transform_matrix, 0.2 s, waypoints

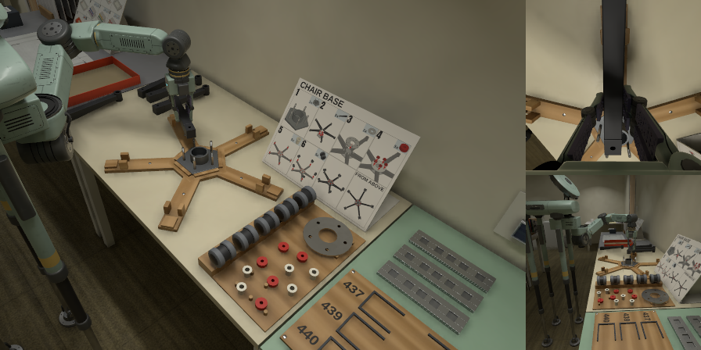R 651 2 110, -1 0 -100, 94 -35 -1, 27. Base. Camera 40 -957 828, 55 51 -66, 72 -70 6
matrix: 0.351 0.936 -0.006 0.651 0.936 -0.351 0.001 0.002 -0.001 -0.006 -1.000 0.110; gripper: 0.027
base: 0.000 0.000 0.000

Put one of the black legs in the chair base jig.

matrix: 0.313 0.950 -0.001 0.655 0.950 -0.313 -0.004 -0.002 -0.004 0.001 -1.000 0.106; gripper: 0.000
